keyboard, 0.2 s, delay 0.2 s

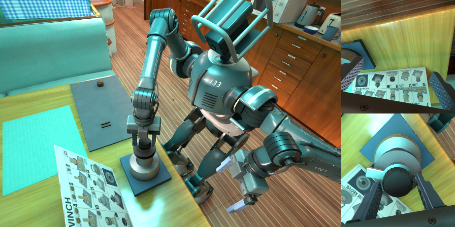R -50 564 433, 0 100 -1, 100 0 1, 55. L 209 519 249, -34 94 -1, 6 1 -100, 110. Base. Camera 772, 6 68 73, 100 -9 0

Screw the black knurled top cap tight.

R> d2 f1 w1 q23
